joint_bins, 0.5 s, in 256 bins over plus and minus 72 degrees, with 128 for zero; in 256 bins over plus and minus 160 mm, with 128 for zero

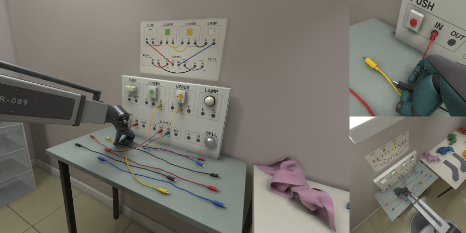R joints -18 70 83 26 -41 -13, 611 274 783, -20 25 -95, 92 39 -9, 7, tips 18 29 104, 18 66 105, 6 37 87, -9 31 78, -19 32 70. Torso joints 667. Base. Camera 239 -446 1191, 70 65 -29, 70 -71 8

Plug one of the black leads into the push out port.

128 127 129 128 129 128 20 128 128 128 128 128 128 128 128 128 128 128 128 128 128 128 128 128 128 128
